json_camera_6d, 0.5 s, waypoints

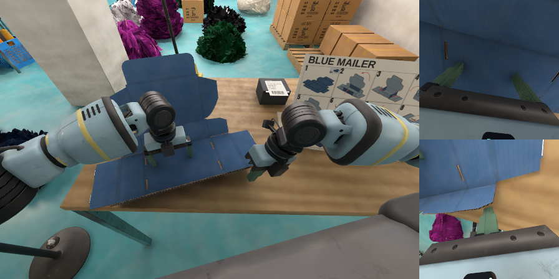R 123 107 469, -30 66 69, 91 -1 41, 0. L -126 64 546, 0 64 76, 96 -23 19, 109. Base. Head -13 50. Camera 473, 0 -65 -76
{"right": {"position": [0.123, 0.107, 0.469], "rotation": [-0.280, -0.749, 0.601, 0.912, -0.011, 0.411], "gripper": 0.000}, "left": {"position": [-0.126, 0.064, 0.546], "rotation": [-0.295, -0.731, 0.616, 0.955, -0.226, 0.190], "gripper": 0.109}, "base": [0.000, 0.000, 0.000], "head": [-0.228, 0.872]}

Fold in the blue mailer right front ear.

{"right": {"position": [0.120, 0.100, 0.476], "rotation": [-0.280, -0.752, 0.597, 0.909, -0.008, 0.417], "gripper": 0.000}, "left": {"position": [-0.127, 0.078, 0.560], "rotation": [-0.290, -0.725, 0.624, 0.957, -0.221, 0.189], "gripper": 0.110}, "base": [0.000, 0.000, 0.000], "head": [-0.231, 0.872]}
